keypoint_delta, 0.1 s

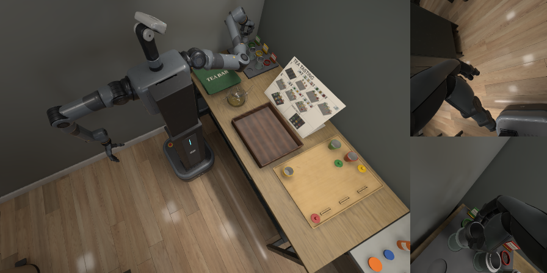R 269 996 1303, 2 100 -1, 84 -1 55, 37, tips 17 19 124, 26 71 125, 6 72 124, -13 42 57. L -691 1318 485, 51 85 13, 46 -40 80, 96, tips 17 13 122, 29 -106 123, 6 -107 125, -18 -107 121. Base. Camera 2000, -4 91 41, 100 4 0

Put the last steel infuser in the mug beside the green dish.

R501502500512500508487500492t502517497i499491498m500494498r500499500 L500500500
